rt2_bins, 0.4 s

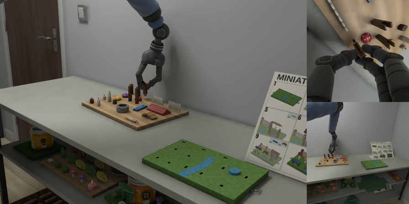R 726 -660 86, -2 26 -97, -63 74 21, 0, tips 0 -11 176, 15 17 178, -15 3 175. Base. Camera -589 -1388 475, 85 44 -30, 47 -88 2

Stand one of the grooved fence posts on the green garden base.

0 110 111 143 129 129 128 255 128 128 128 128 128 128 128 128 128 128 128 128
